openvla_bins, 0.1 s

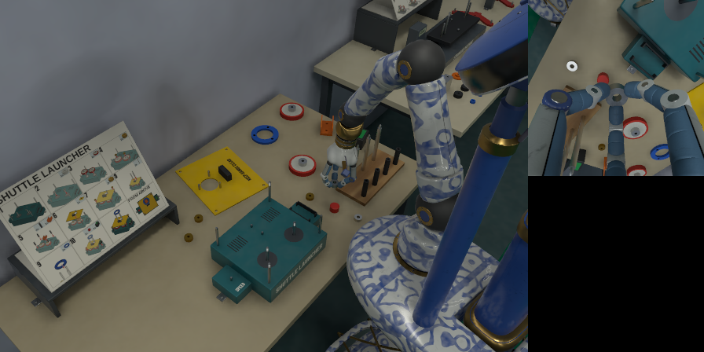R 215 17 1534, -9 73 68, -85 -41 34, 20, tips 0 -16 146, 16 10 146, -16 10 146. Base. Camera 2022, 0 -71 -70

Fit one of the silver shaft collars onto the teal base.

111 138 118 128 127 127 9 128 128 128 128 128 128 128 128 128 128 128 128
